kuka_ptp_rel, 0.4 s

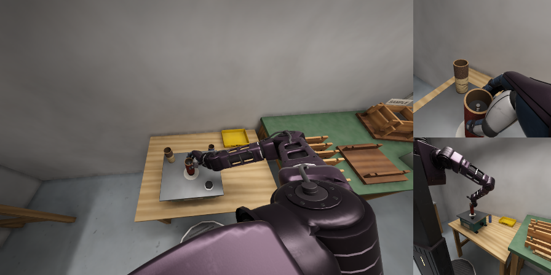R joints 43 49 -93 103 -8 -34 126, 443 -87 282, 8 55 -83, 99 -15 0, 38, tips 13 12 104, 18 63 105, 4 62 105, -11 56 102, -23 58 92. Torso joints 916. Base. Head -25 53. Camera 117 -34 929, 54 -25 -80, -42 -91 0

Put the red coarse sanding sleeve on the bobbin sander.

PTP_REL {A1 -3.14, A2 -1.97, A3 1.72, A4 -4.78, A5 -3.25, A6 2.66, A7 1.34}
GRIP(23.0)
